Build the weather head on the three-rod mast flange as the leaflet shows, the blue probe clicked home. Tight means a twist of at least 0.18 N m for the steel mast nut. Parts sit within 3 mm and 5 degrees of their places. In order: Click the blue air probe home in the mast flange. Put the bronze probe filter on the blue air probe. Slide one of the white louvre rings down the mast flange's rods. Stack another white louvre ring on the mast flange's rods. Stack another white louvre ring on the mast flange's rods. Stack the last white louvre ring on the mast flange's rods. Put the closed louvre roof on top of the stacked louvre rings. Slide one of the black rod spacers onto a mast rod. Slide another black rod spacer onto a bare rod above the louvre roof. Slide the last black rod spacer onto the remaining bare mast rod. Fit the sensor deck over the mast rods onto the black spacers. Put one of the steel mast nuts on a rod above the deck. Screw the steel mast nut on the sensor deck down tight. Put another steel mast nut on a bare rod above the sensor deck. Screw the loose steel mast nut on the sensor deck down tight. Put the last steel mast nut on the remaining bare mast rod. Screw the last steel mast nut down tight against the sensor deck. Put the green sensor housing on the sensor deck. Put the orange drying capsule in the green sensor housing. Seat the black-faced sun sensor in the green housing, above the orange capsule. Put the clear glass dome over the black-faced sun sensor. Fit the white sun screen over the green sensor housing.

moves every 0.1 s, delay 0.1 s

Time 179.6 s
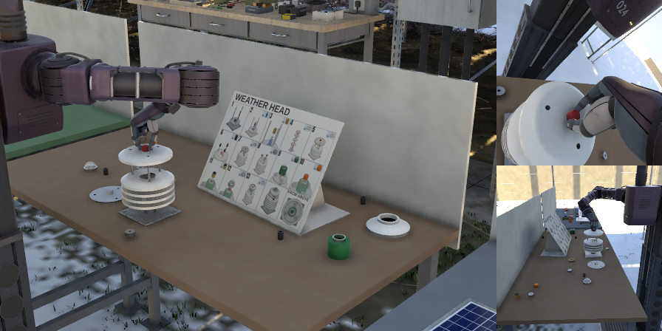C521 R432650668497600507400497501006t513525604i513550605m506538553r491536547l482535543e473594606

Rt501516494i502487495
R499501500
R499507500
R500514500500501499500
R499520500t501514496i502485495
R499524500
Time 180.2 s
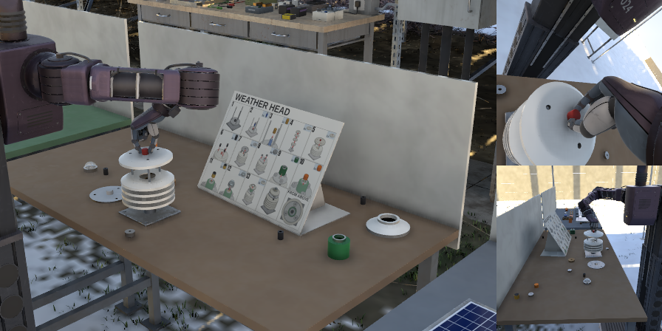C521 R432653668498600507400498502006t513526604i513551605m506538553r491536547l482535543e473596606

R499523501
R499518501
R499510500500500500500
R499503500
hold
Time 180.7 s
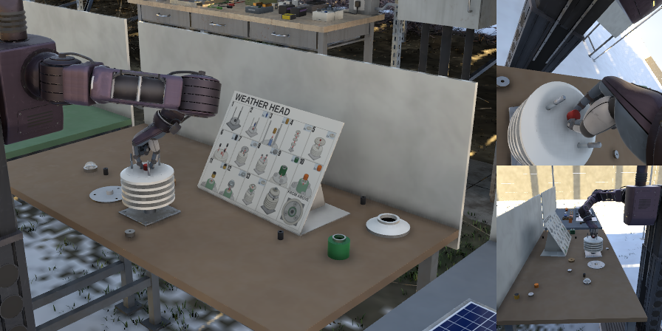C521 R432663668498600507400498502006t512526604i513550606m506538553r491536547l482535543e473600607

hold
Rt501508498i501493498
Rt500501500i500500501
Rt500498500i500502500
Rt500496500i500504500
Rt500493500i499508499m500500502r500500501l500500501
Ri499508499m500499505r500499504l501498502
Rt501498500i500505499m500499504r500499503l501498504
Ri500501500m500499506r500499505l500499503
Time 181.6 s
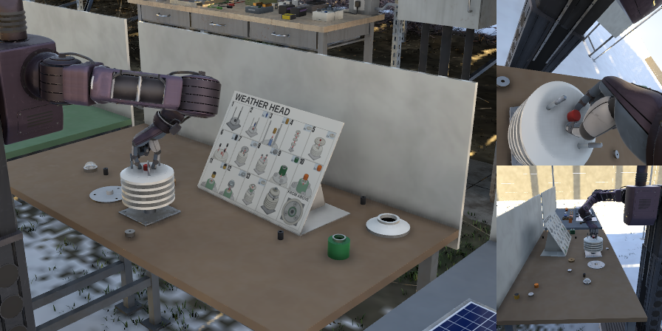C521 R432663668498600507400498502016t512519604i512558606m506538554r491535548l482534544e473600607

Rt500501500m500500505l500500502
Rt500501500r500501503l500500501
R499497500m499500503r500500502l500500501
R499492500t500501500l500500501
R499485500l501500501e500490498
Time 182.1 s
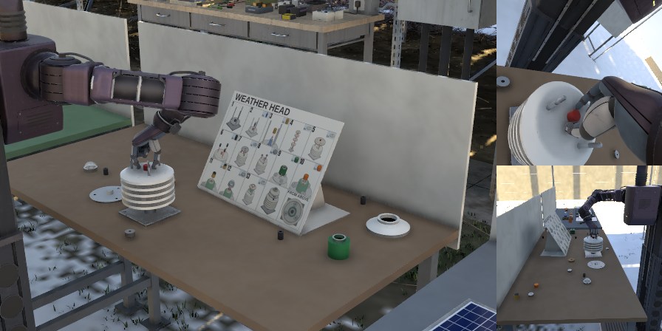C521 R432663668498600507400498502016t513520604i512559606m506537561r491535554l482533547e473600607

R499478501r500499501l501500501
R498476501l501500501
R498478501l500500501
R499484501l500500501
R499493500l500500501
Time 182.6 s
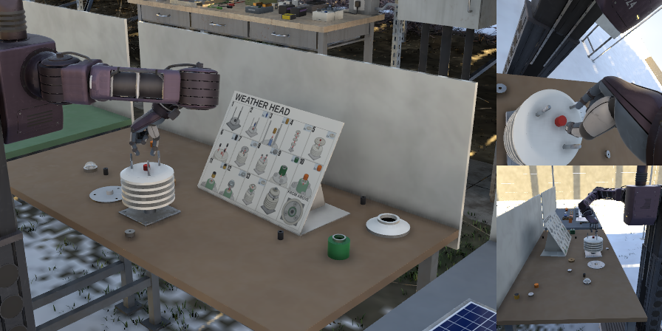C521 R432653668498600507400498502015t513520604i512559606m505537562r491534555l482533549e473595606

hold
hold
R494496509499501500500t500499500
R489495518499503500500
R482503530498506500500
